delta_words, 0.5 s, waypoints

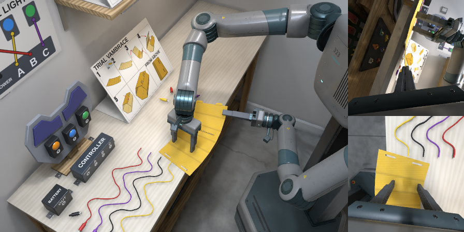R 35 1077 797, 0 100 0, -81 0 58, 79. L 222 1051 948, -95 6 30, -19 -88 -44, 0. Base. Camera 1090, 0 75 66, 100 0 0

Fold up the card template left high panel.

R down 3 away 1 tipaway 0 L left 18 up 43 near 43 tipaway 44 ccw 1 tipright 18 close 1 B500500500
